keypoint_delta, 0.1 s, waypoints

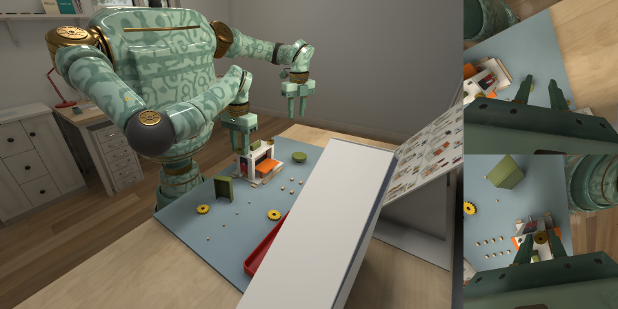R 4 330 624, 0 100 0, -73 0 69, 32. L 229 289 810, 1 100 0, 97 -1 22, 34. Base. Camera 450, -3 49 87, 100 7 0

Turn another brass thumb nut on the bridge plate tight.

R500500500476500522524500478 L500501500500499500500499501 B500500500
